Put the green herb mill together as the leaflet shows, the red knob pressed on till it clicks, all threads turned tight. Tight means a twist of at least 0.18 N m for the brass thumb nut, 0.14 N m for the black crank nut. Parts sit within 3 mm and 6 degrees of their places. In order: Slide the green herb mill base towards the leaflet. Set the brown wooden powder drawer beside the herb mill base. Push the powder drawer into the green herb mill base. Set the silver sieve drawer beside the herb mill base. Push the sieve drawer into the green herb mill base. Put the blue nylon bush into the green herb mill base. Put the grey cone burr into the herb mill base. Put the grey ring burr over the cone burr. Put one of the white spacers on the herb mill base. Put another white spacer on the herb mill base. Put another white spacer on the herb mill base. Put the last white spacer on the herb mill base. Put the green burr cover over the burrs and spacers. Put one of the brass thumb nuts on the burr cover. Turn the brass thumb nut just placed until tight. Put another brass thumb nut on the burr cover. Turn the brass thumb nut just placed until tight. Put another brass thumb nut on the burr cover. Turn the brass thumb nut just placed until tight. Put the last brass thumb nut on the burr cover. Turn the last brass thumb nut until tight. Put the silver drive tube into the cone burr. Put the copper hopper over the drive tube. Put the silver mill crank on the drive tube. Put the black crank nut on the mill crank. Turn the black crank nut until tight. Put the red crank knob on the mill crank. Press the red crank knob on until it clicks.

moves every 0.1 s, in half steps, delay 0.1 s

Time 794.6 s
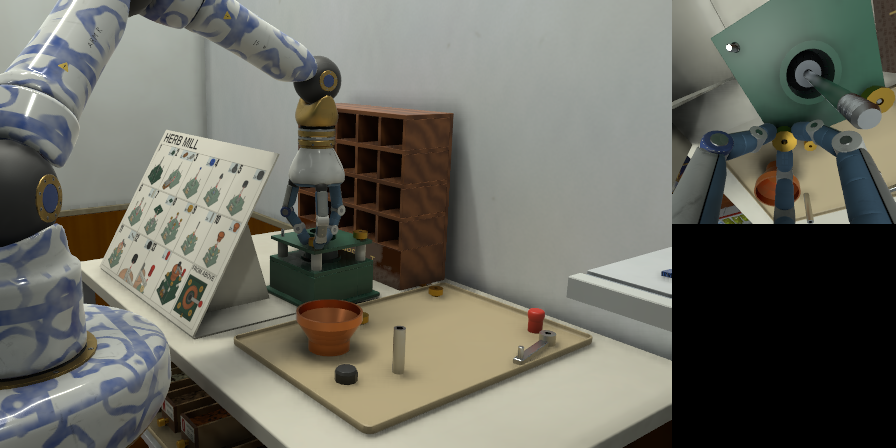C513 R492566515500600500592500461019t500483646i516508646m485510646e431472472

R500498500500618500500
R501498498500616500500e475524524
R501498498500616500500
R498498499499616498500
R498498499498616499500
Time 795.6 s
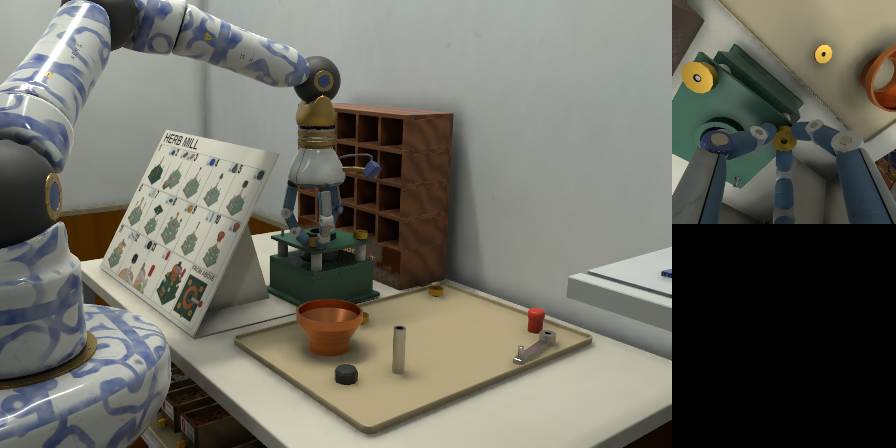C513 R493566515500600500435500424019t500483646i516508646m485509646e421483482

hold
Rt500513494i482493491m515490492
R500496500500494500500t500504498i494497497m505496497
R500496500500486500500t500499500i501500500m499500500
R498496499500464500500t500499500i501500500m499501500
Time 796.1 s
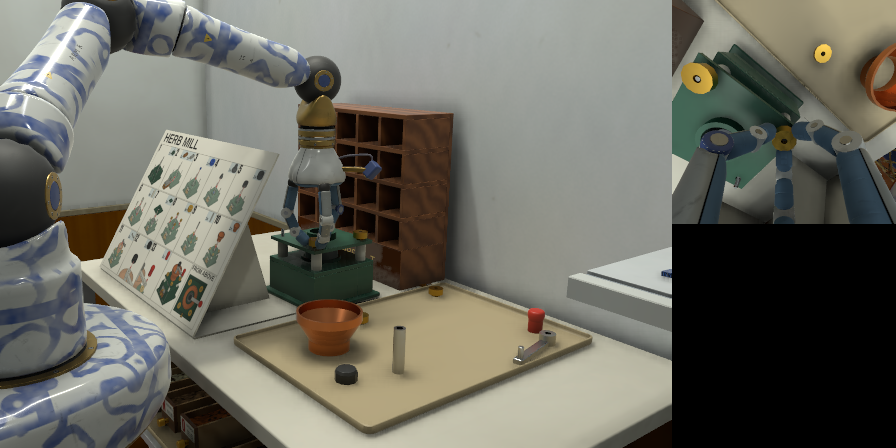C513 R493566515500600500436500423021t500482646i517509646m484509646e421483483

R498496499500440500500t500498500i501500500m499501500
R501494498502412501500i501500499m499501499
R501492498504394499500t500499499i501500499
R501492498504386499500m499501500e515468473
R500492500503382497500t500499500e515472473
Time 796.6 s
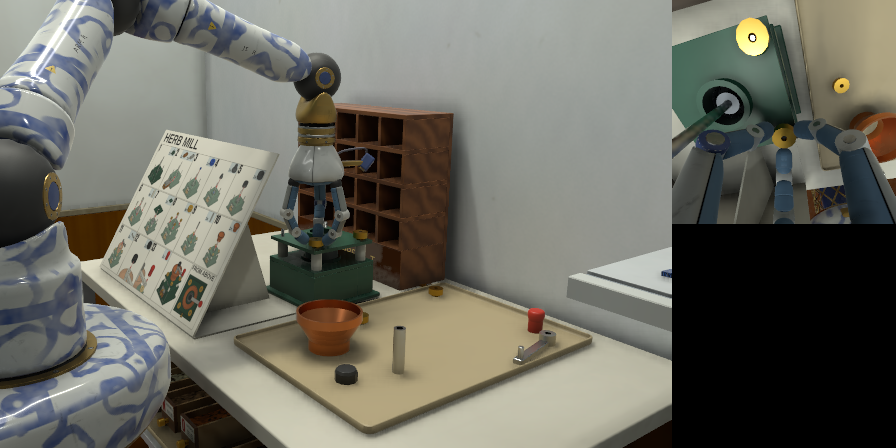C513 R492565515500600502501502400025t500479646i519509646m482510645e424478478

R500496500501382496500t500499501i501501501m499501501e519476474
R501498498501382496500t500499501m499501501
R501498498501382498500i501501501m499500501
R500498500499382498500t500499500i500501500m499500500
R502502501497382497500e520488487
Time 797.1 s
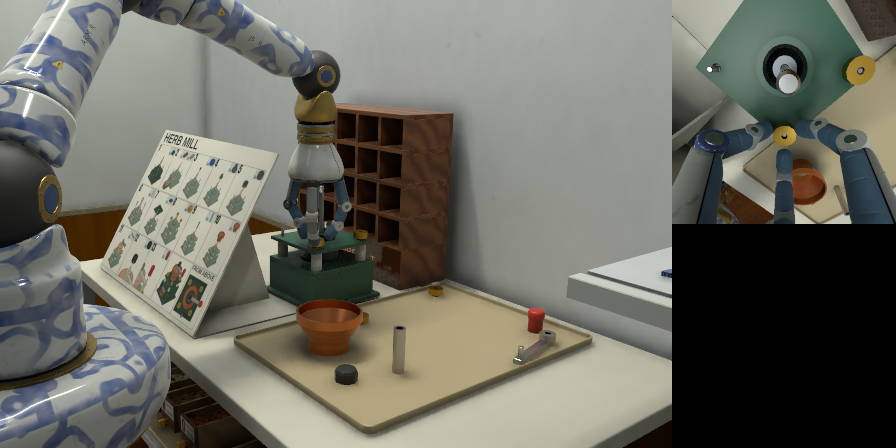C513 R492564515500600504588501452029t500478647i520511647m481511647e429471472

R500506500496382499500
R500510500496382499500
R502510501496390501500
R500506500496428501500
hold
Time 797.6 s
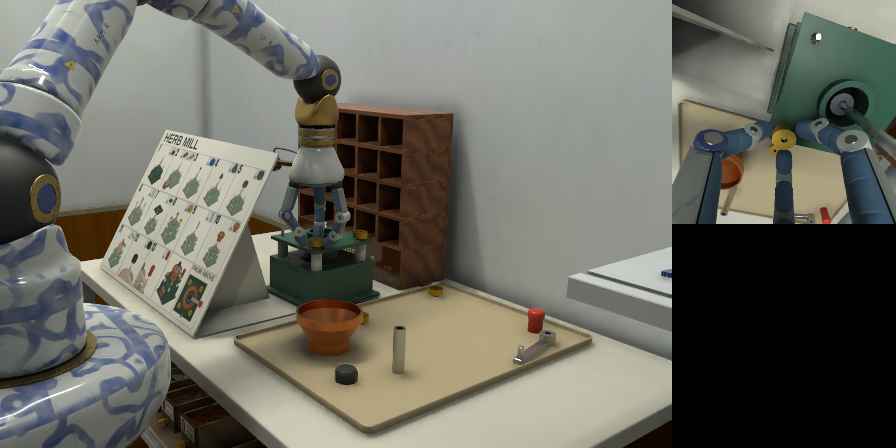C513 R493566515500600500588500548029t500477647i520511647m480511646e435469468

R498500501500496500500
hold
R500500500t500503500i498499500m502499500
R501498498500506500500t500505500i496498500m504498500
R501498498500516500500t500505500i496498500
R500500500500540500500t500502499i497499499m502499499
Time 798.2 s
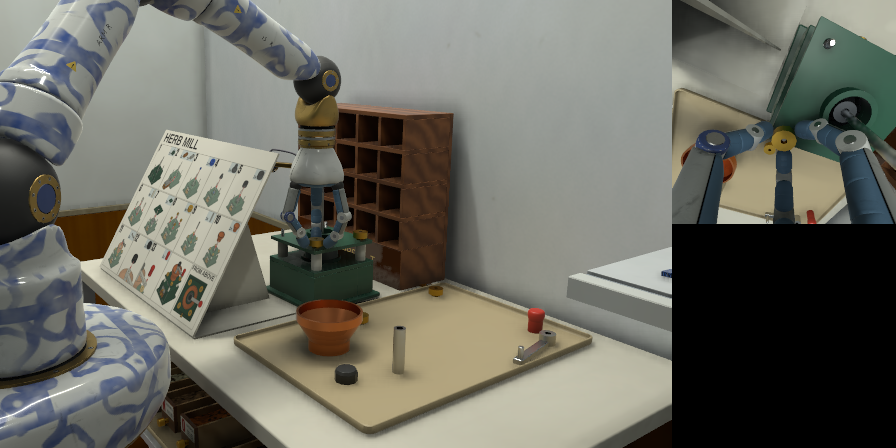C513 R493566515500600500586500552025t500480647i518510647m482510646e436469468

R500500500500566500500t500507497i490495495m508495496e482510514
R500500500501590498500t500512494i483491491m515490491
R500498500501606498500t500517491i478488486m520487487
R500498500501614498500i479489487
R500498500500616500500
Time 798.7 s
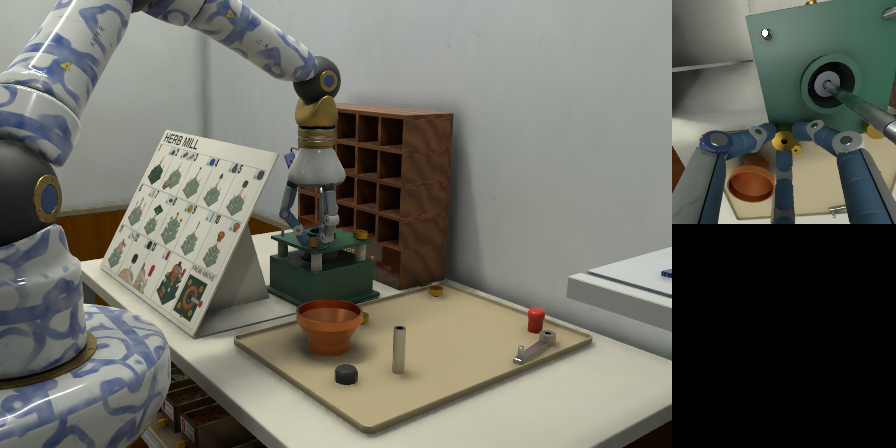C513 R492566515500600500600500491019t500482646i516509646m485509645e432471471

R500498500500616500500t500515492e475520524
R500498500501616498500
R500498500501616498500
R501498498501616498500
R500498500500616500500
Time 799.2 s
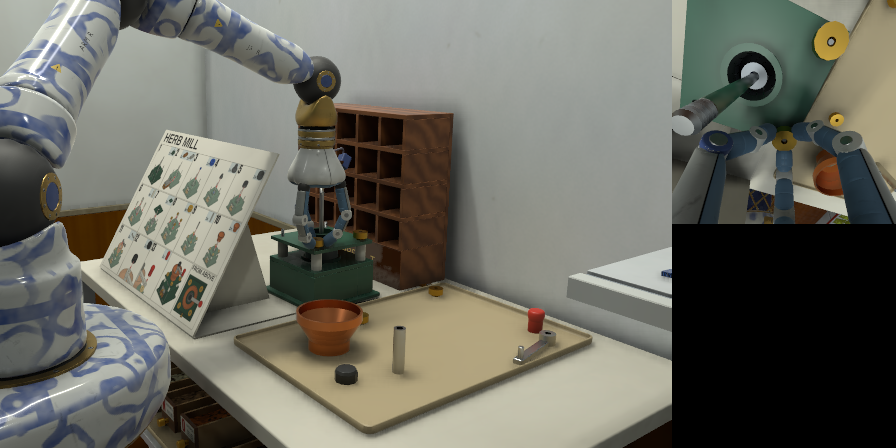C513 R492567515500600500542500409019t500483645i516509646m485509645e426476477

R500498500500616500500e479530523
R500498500500616500500
R500498500499608498500
R500498500498570499500
R500498500500528500500
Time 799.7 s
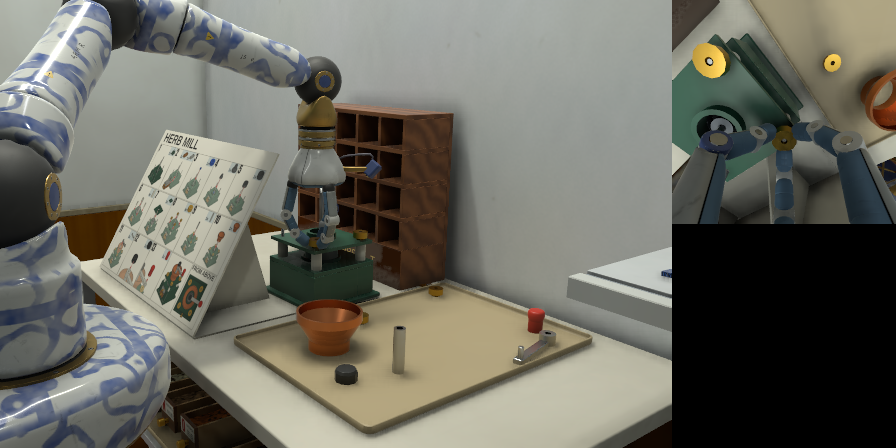C513 R493567515500600500444500417019t500483645i516509646m485509645e421483482

Rt500513494i482491490m516490491
Rt500510495i486493492m512491493
Rt500507497i489495495m509493495
R501498498500494500500t500503499i496498499m503498499
R501498498500486500500t500499500i500500499m500501500
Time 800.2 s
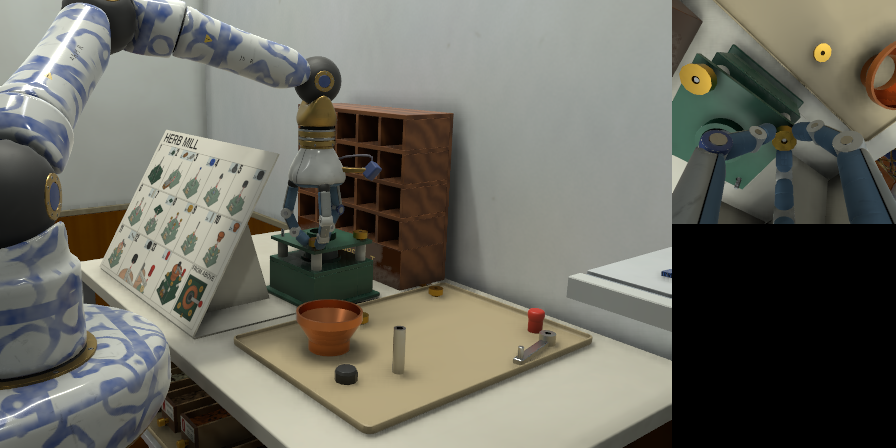C513 R493567515500600500435500424020t500482646i516509646m485509645e421484483

R500496500500464500500i501500500m499501500
R500496500500440500500t500499499i501501499
R501494498502414499500
R499492498504394499500m500500499e510470478
R501492498504384499500
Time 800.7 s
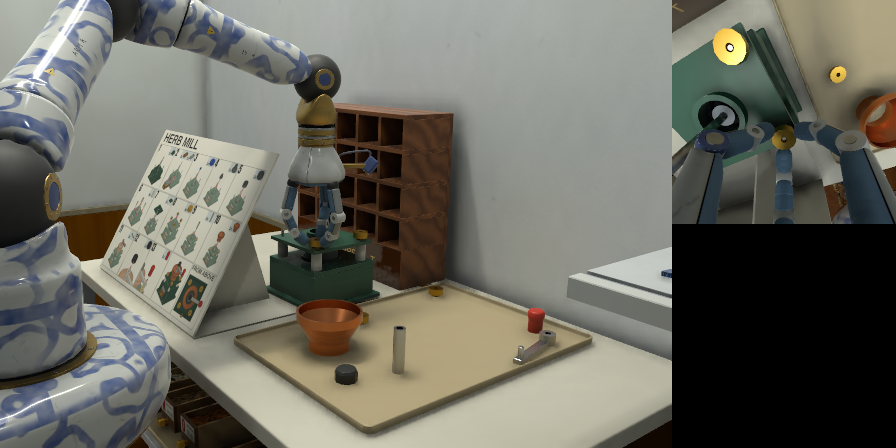C513 R493566515500600501481501402024t500480645i518510645m482510646e423480480

R500494500502384499500
R500494500501382496500
R500496500501382496500t500499501i502501501m499501501
R500498500501382498500t500498501m498501501
R500500500499382498500t500498501m498501501e520486480
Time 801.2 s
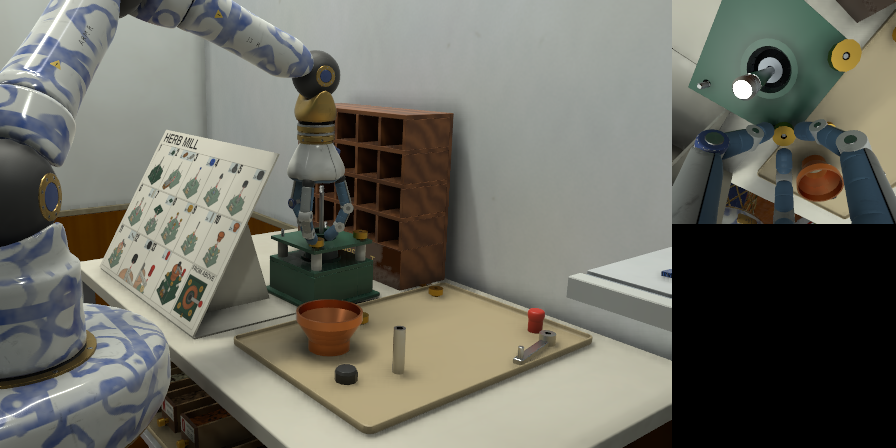C513 R492564515500600503576502435026t500479646i518511646m482511646e428472473

R500502500499382498500
R500506500496384499500
R502508501496384499500t500499500
R500510500496392499500
R498506499496430501500
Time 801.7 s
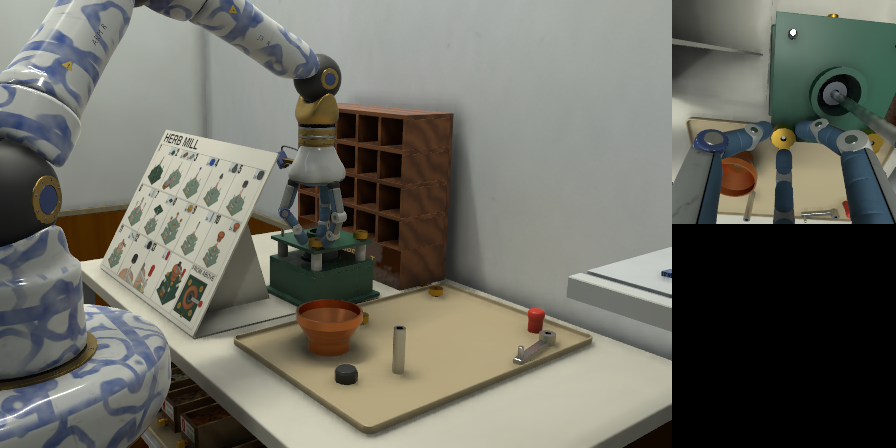C513 R493566515500600501594499534028t500478646i519511646m481511646e434469469

R500502500498472501500
hold
hold
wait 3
R501502498
hold
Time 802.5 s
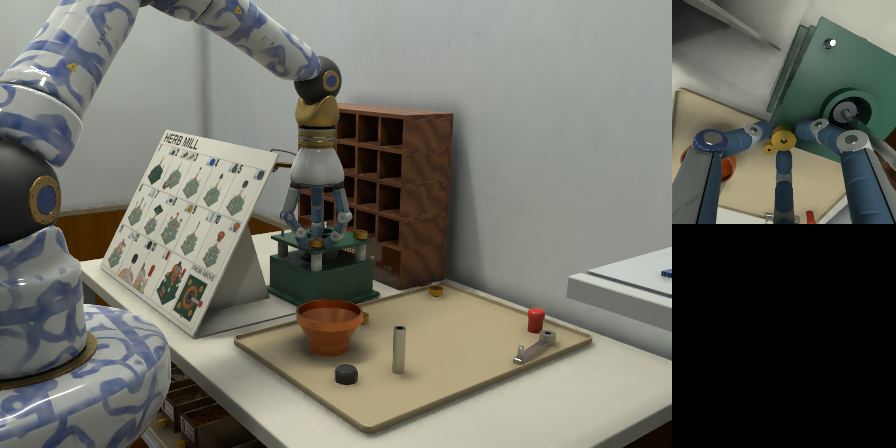C513 R493566515500600500585500553029t500477646i519511646m481511646e436469468

R500500500
hold
hold
R500500500500506500500t500504500i497498500m503498500e492502506
R500500500500516500500
R498498499501540498500t500504500i496498500m504498500
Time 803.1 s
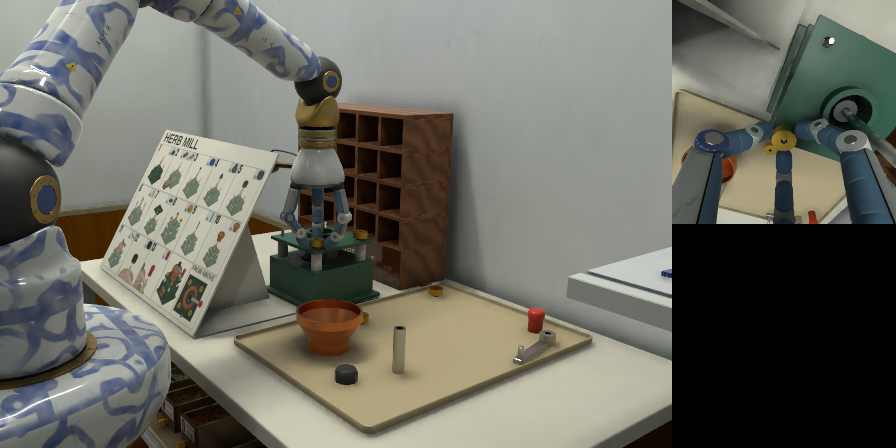C513 R493567515500600500586500550026t500479646i518510646m482510646e436469468

R500498500501566498500t500502499i496498498m503498498
R500498500500590500500t500509496i488493494m512493494
R500500500500606500500t500515492i480489488m519488488
R501500498501614498500t500516492i479489487m520487487
R501498498501616498500e473520524
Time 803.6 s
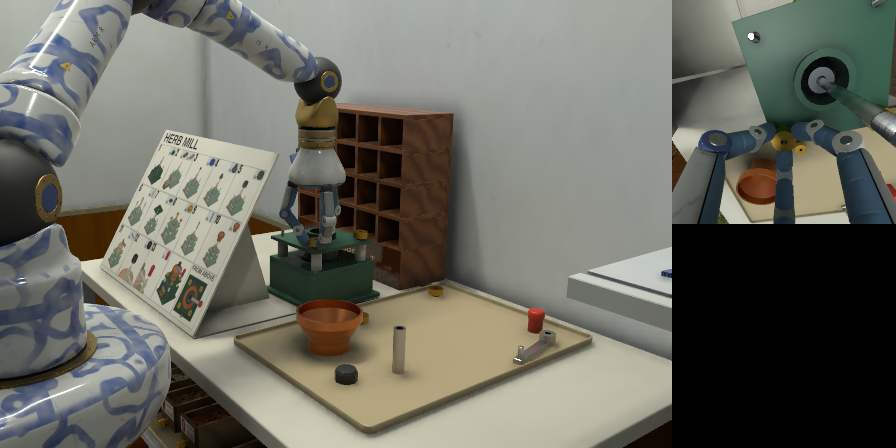C513 R493567515500600500598500480019t500482645i516508646m485509645e432471471

R500498500500616500500m519488488
R500498500500616500500i479491488
R500498500501616498500
R500498500501616498500
R500498500501616498500e477526523
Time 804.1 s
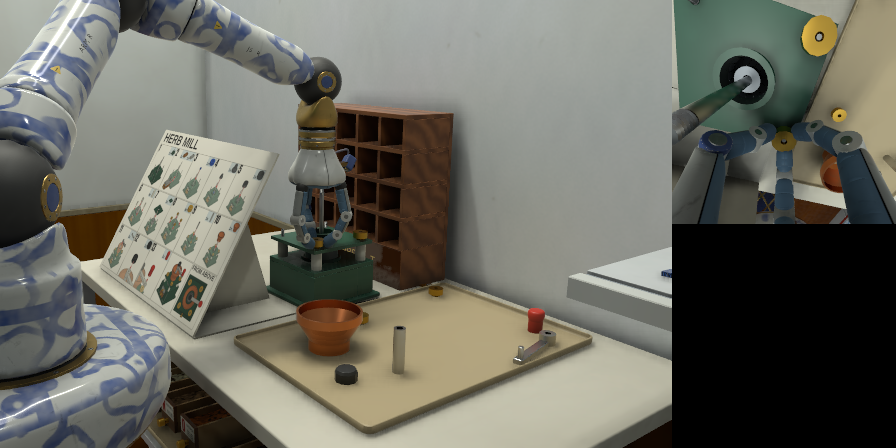C513 R493567515500600500533500406019t500482645i515508645m485509645e426477477

R500498500500618500500
R500498500498618499500
R501498498500610500500
R500498500500570500500
R500498500500526500500m518487488
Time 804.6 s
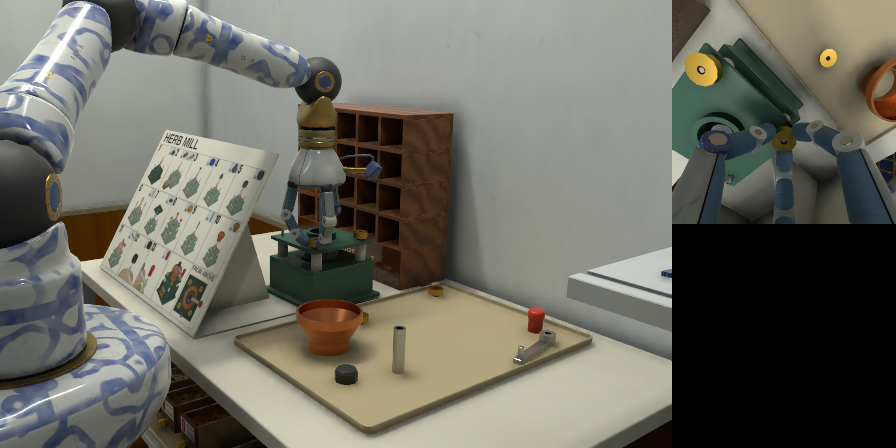C513 R493567515500600500438500421019t500482645i515509645m485509645e422483482

Rt500512494i482492490m515489491
Rt500509496i486494493m512491493
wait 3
R500496500
hold
hold
R500496500500496500500t500507497i489495495m510493495
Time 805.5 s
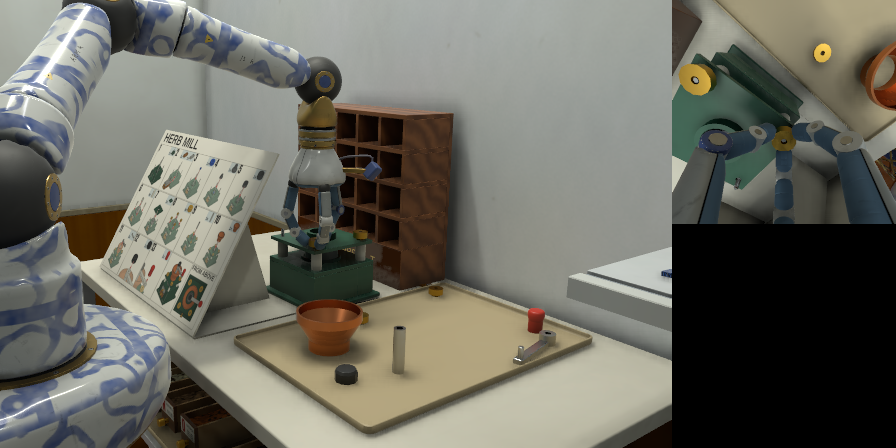C513 R493567515500600500435500424020t500482646i515509646m484509645e421484483

R500496500500486500500t500503499i496498498m503498498
R500496500500464500500t500499500i501500500m499500500e501494496
R500496500500440500500t500499500i501500500m499501500
R498494499502414499500t500498500i502500500
R501492498504394499500
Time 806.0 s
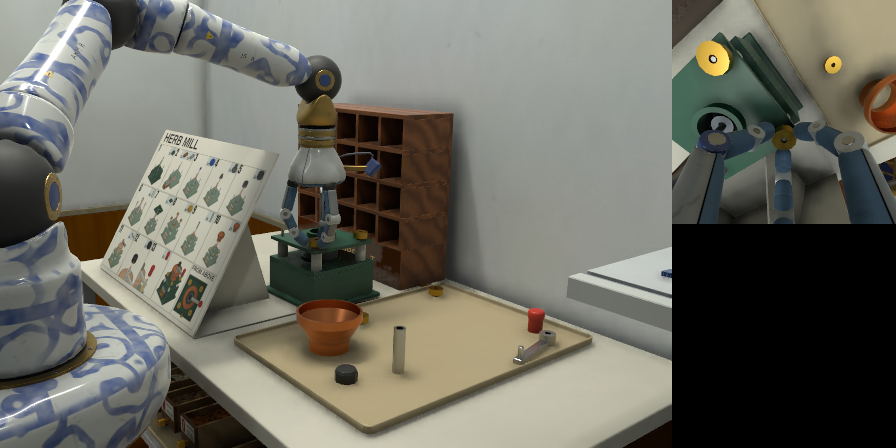C513 R493566515500600500462500408024t500480646i517511646m482509646e422482482

R501490498504384499500e515466473
R501492498503382497500e515470475
R498496499501382496500i501501500m499500500e517474476
R501498498501382498500t500499500m499501500
R500498500501382498500i501501500m498501500
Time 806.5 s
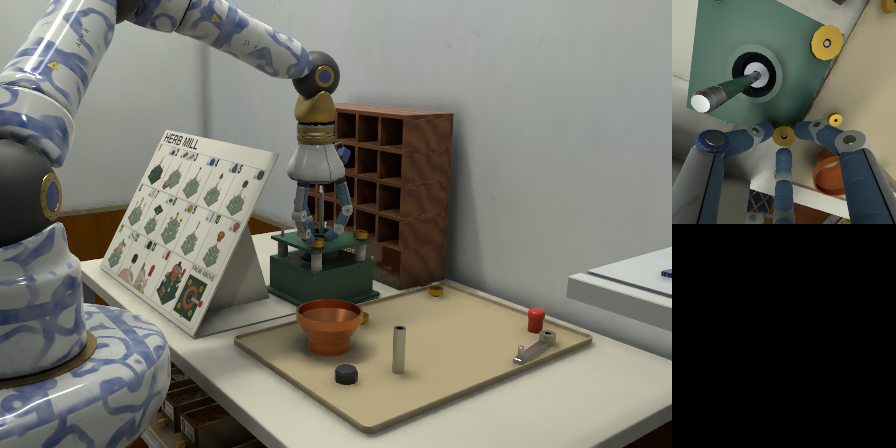C513 R492564515501600503560502420026t500479646i518510646m482510646e426474475

R500500500499382498500t500498500i501501500
R500502500497382497500e521488485
R502506501496382499500
R500510500496384499500m500500501
R500508500496392501500
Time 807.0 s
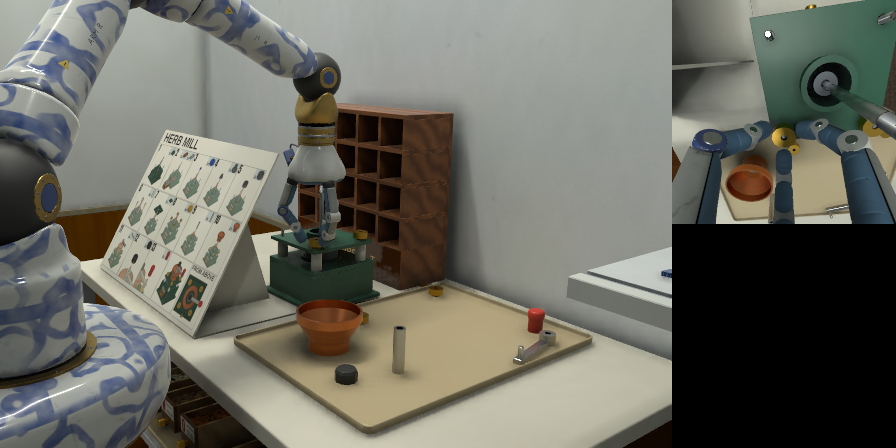C513 R493565515500600502599500514029t500477646i519511646m480511646e432470470

R500504500498430501500
R500502500500472500500t500500501
hold
hold
hold
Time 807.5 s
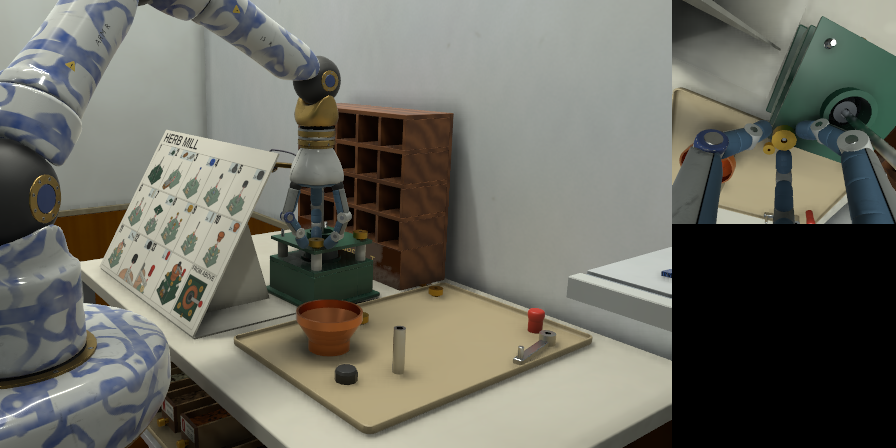C513 R493566515500600501585499553029t500477647i519511646m480511647e436469468

hold
hold
R500502500
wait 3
R501498498498506499500t500506500i497498501m505497500
R501498498500516500500
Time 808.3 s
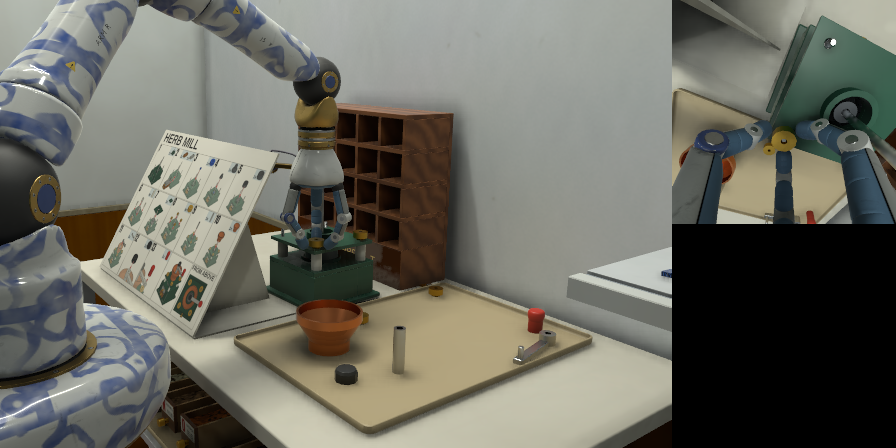C513 R493567515500600500585500552029t500477647i519511646m481511647e436469468

R500498500500538500500i496497500e489508511
R500500500500564500500t500504498i495497497m505497497
R499500502500590500500t500510495i487493493m512493493
R500500500500608500500t500511494i486494492m513492492
R500498500501616498500t500512494i485493492m515491491
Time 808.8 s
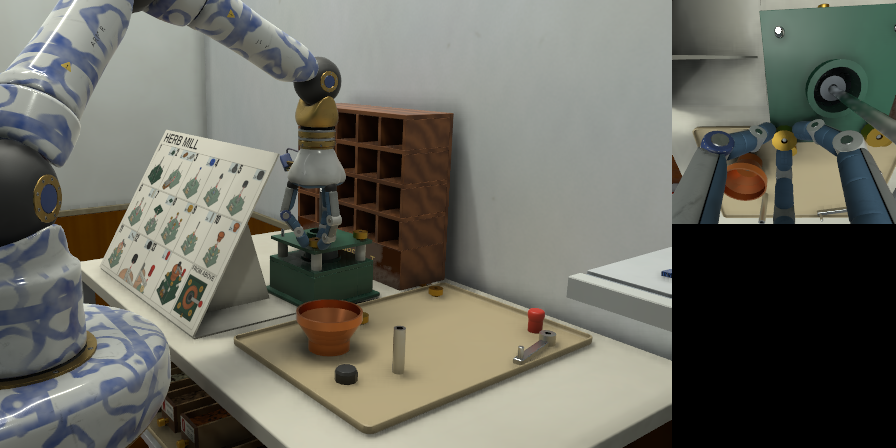C513 R493567515500600500600500501020t500482647i517509646m485509646e433471471

R500498500501616498500t500516492i480491489m519488488e473518522
R500498500501616498500t500517491i479490488m520487487
R502498501500616500500i479490487
R502498499501616498500
R501498498501618498500e475524522
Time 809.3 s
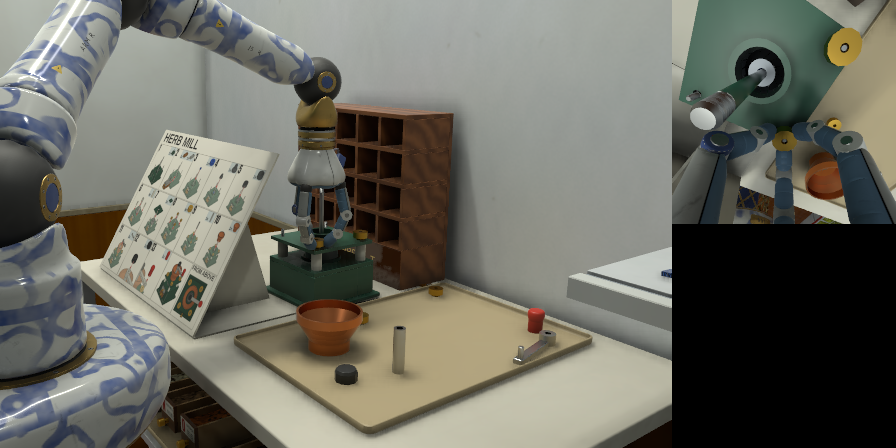C513 R492567515500600500551500414019t500483646i516509646m485508646e427476476

R501496498501616498500i480490488m521488486
R501496498500616500500
R501498498500618500500
R501498498500610500500
R501496498498570499500e488520515
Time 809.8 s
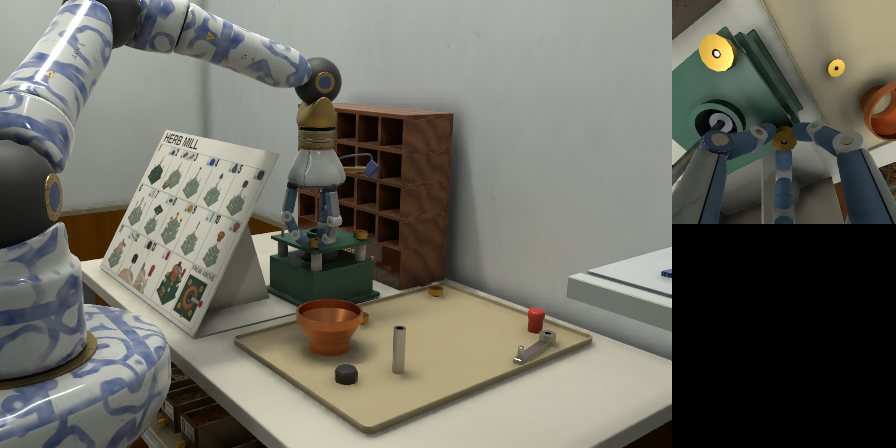C513 R492567515500600500452500413019t500483646i516509646m485508646e422482481

R501496498498526499500
hold
hold
R501496498500494500500t500509496i489495495m511493494
R501496498500486500500t500501500i500500501m501500500
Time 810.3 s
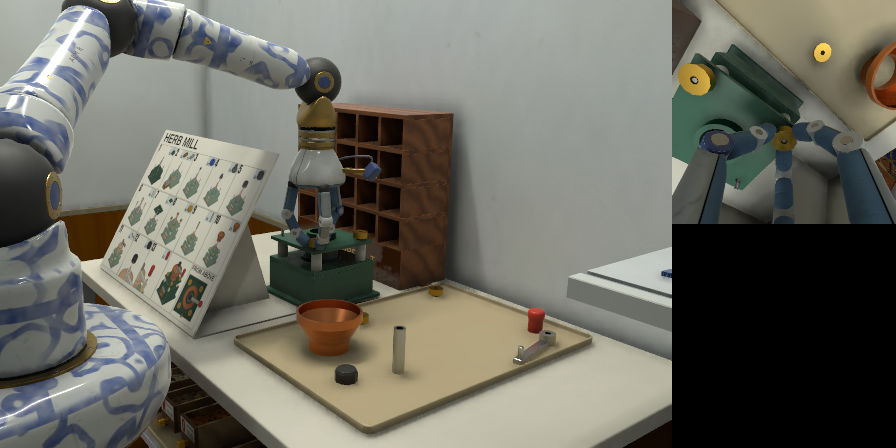C513 R493567515500600500435500424019t500483646i516509646m485508646e421485483

R501496498500464500500t500499500i501500500m500501500
R501496498502440501500t500499500i501500500m499501500
R501494498502412499500t500498499i502500499m499501499
R501492498504394499500i502501499e511470476
R499490498504384499500t500499499m500501499
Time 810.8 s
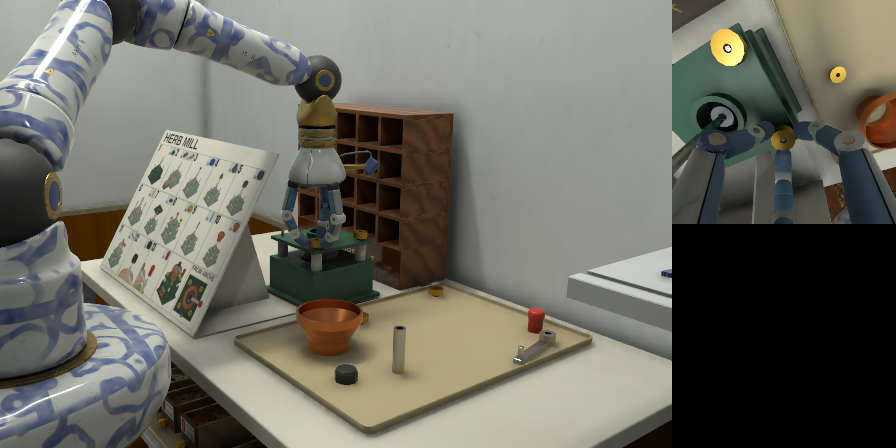C513 R493566515500600501480501402025t500479646i518510646m482510646e422481481

R499492498502382499500i500501500
R500494500501382496500m499501500
R499498502501384496500t500499501i500500501
R499500502501382498500i501500501m499501501e520480479
R500500500499382498500
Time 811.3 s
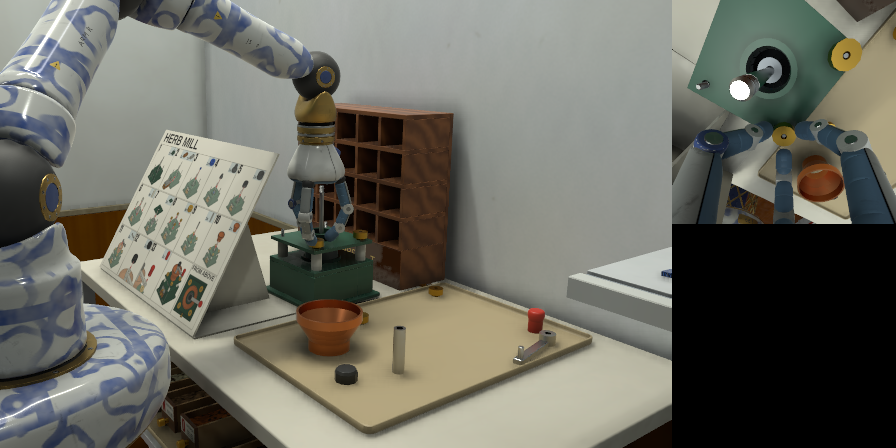C513 R493565515501600503575502434027t500478646i519511646m481511646e427473474

R500502500499382498500t500499500
R500506500496382499500
R502508501496382499500e523496490
R502508501496390499500
R500506500496430499500
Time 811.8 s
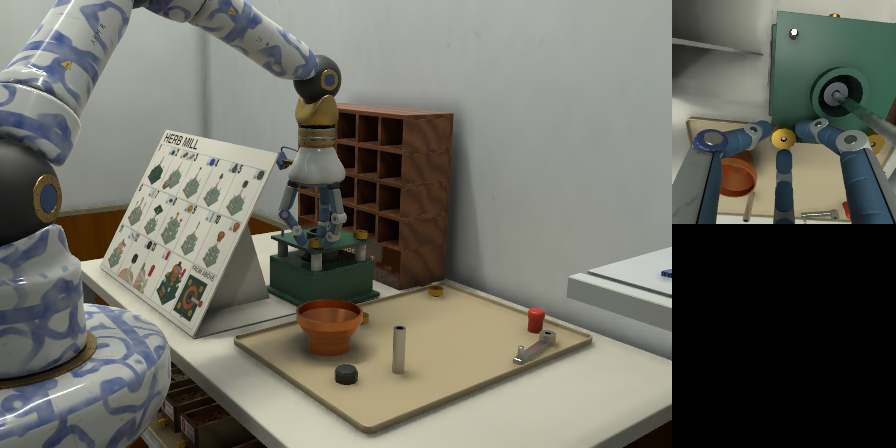C513 R493566515500600501594499534029t500477647i519511647m480512647e433470469

hold
R498500499499496502500
hold
hold
R500500500500506500500t500503500i498499500m503498500
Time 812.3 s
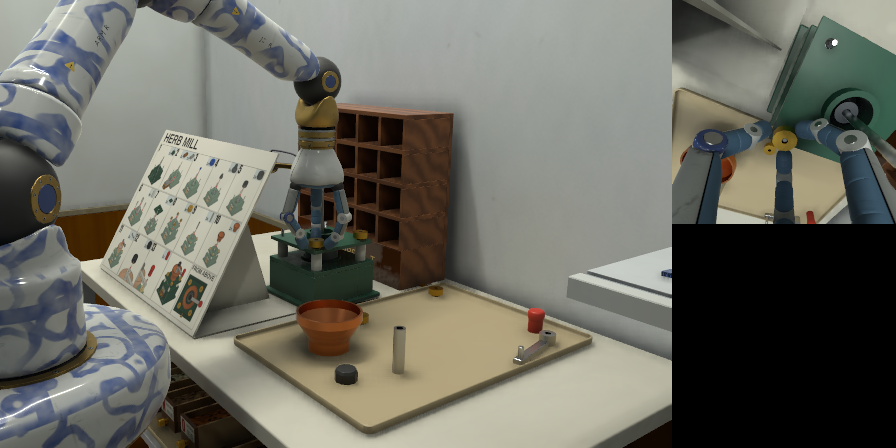C513 R493567515500600500585500553029t500477647i519511647m480512647e435470469

R500500500500516500500t500505500i496498500m504497500
R500498500500540500500t500505500i496498500m504497500
R500498500501566498500t500502499i497498498m503498498
R500500500501590498500t500507497i490494495m510494495
R500500500500606500500t500513493i482491489m517490489e475518522
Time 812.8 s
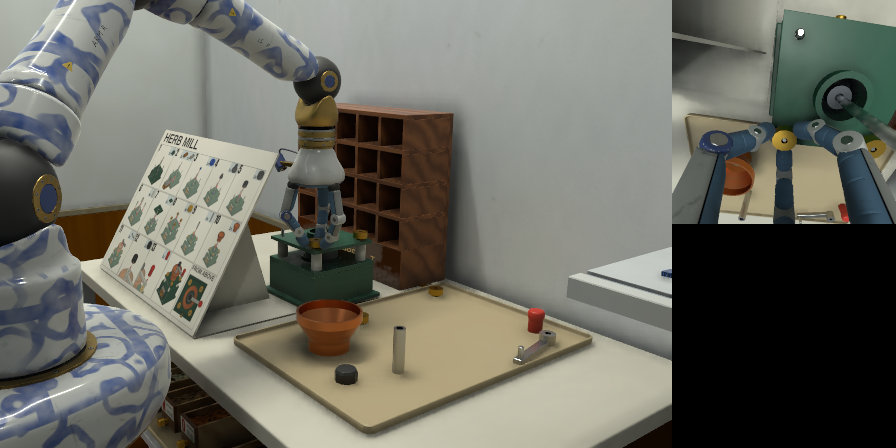C513 R493566515500600500598500520022t500481646i517509646m484510647e434470470

R500500500500614500500t500517491i478489486m521487486
R500498500501618498500i478489487m520487487
R500498500501618498500i479490488
R500498500500616500500t500515492
R500498500500616500500
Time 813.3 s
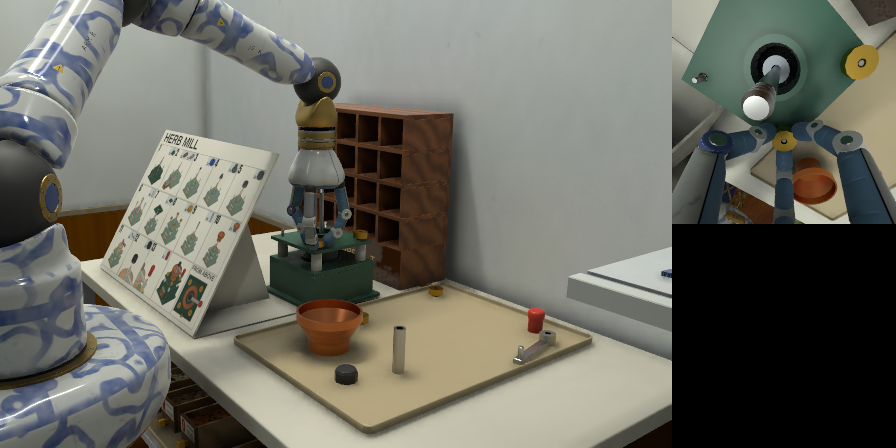C513 R493567515500600500568500426019t500482645i516508645m485509646e428475475

R501498498501614498500e475526524
R501498498499616498500
R500498500498616499500
R500498500500616500500
R501498498501608498500
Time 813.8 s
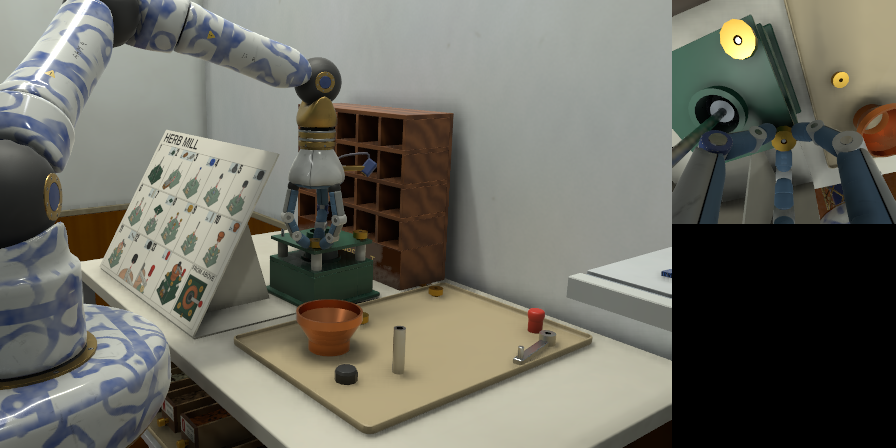C513 R493567515500600500471500404019t500482645i516508645m485509646e423481481

R501498498501570498500
R501496498500528500500
Rt500513494i483491491m517489490
Rt500510495i486493493m514491492
Rt500508497i489495495m510493495
R500498500500494500500t500503499i496498498m504498498
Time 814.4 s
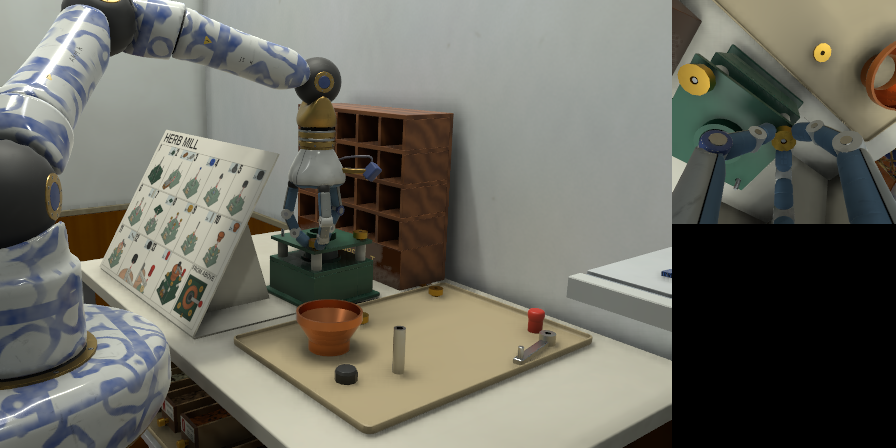C513 R493567515500600500434500424020t500482646i516508646m485508646e421484483

R500498500500486500500t500500499i500500499m500501500
R500498500500464500500t500499500i501500500m500501500e501494496
R501496498500440500500t500499500i501500500m499501500
R501494498502414499500t500499500
R501492498504394499500m500500499
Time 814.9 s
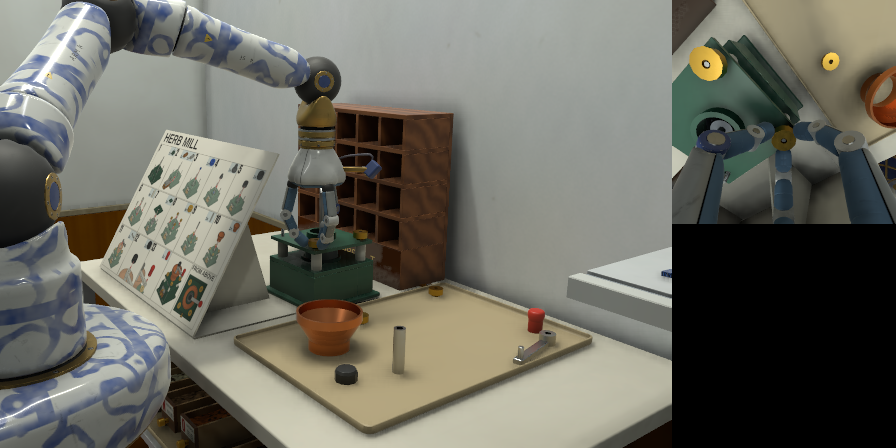C513 R493566515500600500455500411024t500480646i517510646m482509646e421483482

R498490499504384499500t500500499m501500499e513468475
R500492500502384499500
R500496500501382496500
R500498500501382496500t500499501i501501500m498501501
R500498500501382498500i502502500
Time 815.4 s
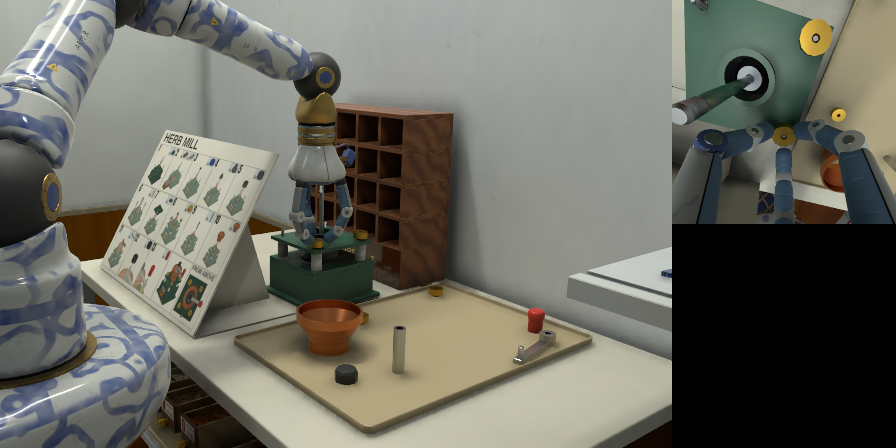C513 R493565515501600503551502414024t500479645i517509646m483510646e426475476

R500500500499384498500t500498501m498501501e522484481
R500502500499382498500
R500506500496382499500m499501500
R500508500494382498500i501500501
R500510500496390499500
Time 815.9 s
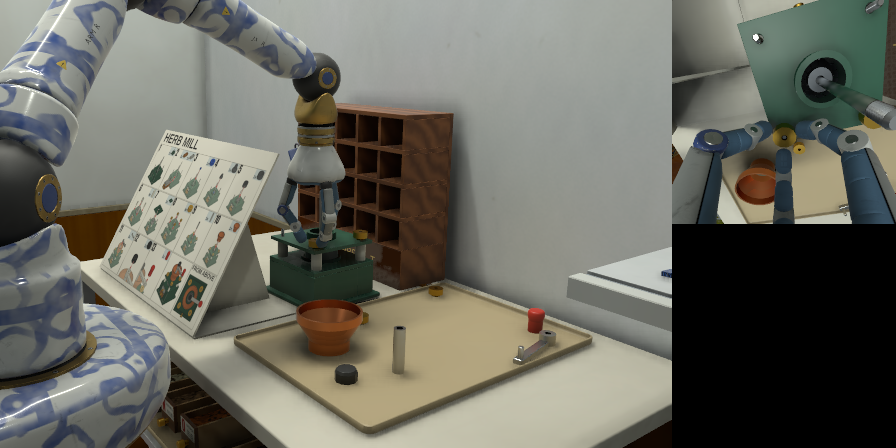C513 R492565515500600502600500503029t500477646i519511646m481511647e432470470

R500506500498430501500e511500497
R501500498498474501500
hold
R500500500500500500500
R500500500
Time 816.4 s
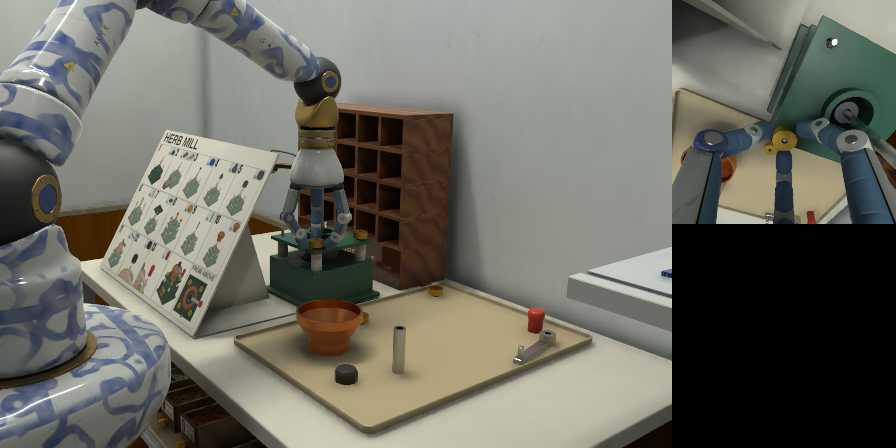C513 R492567515500600500585500553030t500477646i520511647m480511647e435470469

Rt500502500i497499500m502499500
Rt500504500i495497500m504498500
Rt500504500m504498500
Rt500501500i498499499m501499500
Rt500505497i491495495m507496496
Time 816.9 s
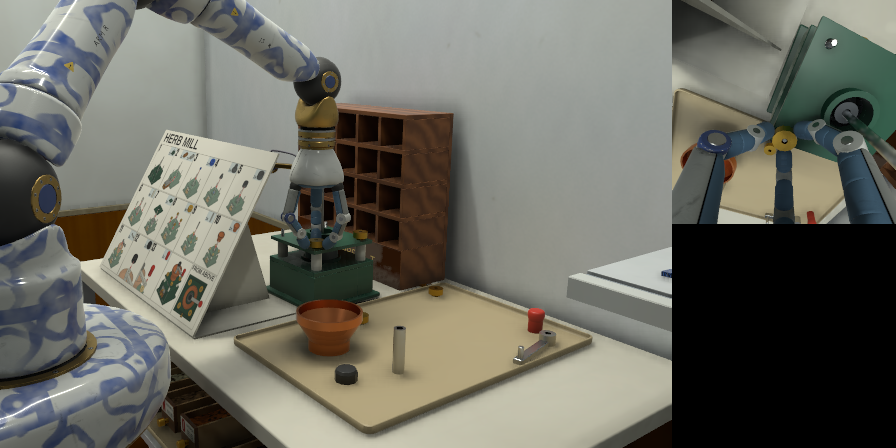C513 R492567515500600500585500553024t500480647i518510647m483510647e435470469

Rt500511495i484491491m515491492
R500500500500506500500t500515493i480488488m519489489
R500498500500534500500t500513494i481489489m518490490
R500498500501564498500
R500498500501580498500
R500498500500584500500t500514493i480490488m518489489
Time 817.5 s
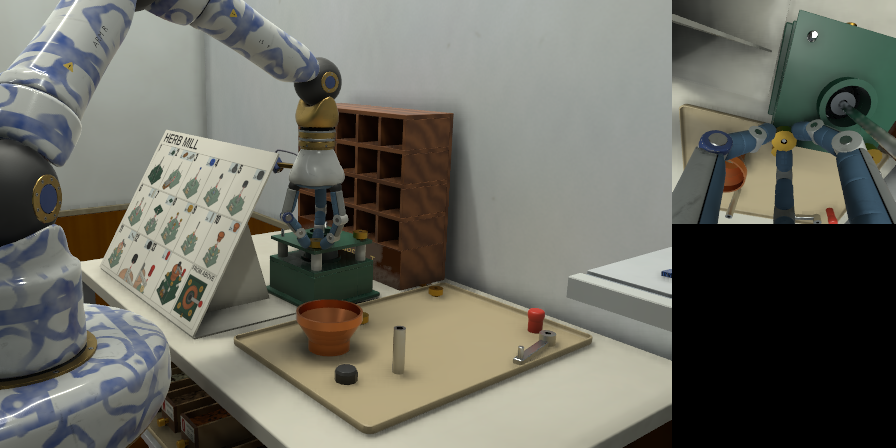C513 R493567515500600500595500531020t500482645i516508646m485509646e433471470

R500498500500586500500t500516492i477489486m520488487
R500498500501588498500t500518490i475488483m522486484
R500498500501588498500t500519489i474487482m523485483e478516519
R500498500500586500500i474487483
R500498500500574500500
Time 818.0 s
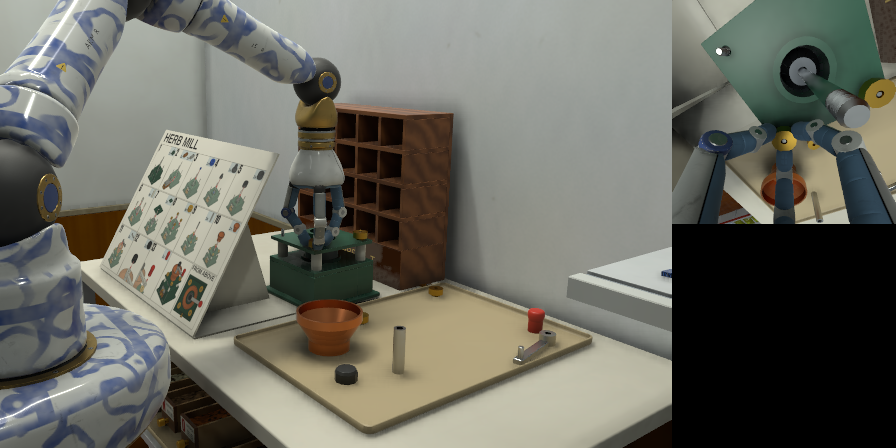C513 R493567515500600500590500456019t500483645i516508646m485509645e429474474

R500498500501564498500t500516492i476489486m520487487
R500498500501556498500t500513494i480491489m517489490
R500498500500556500500t500512494i481492489m515489490
R501498498500556500500
R500498500500556500500
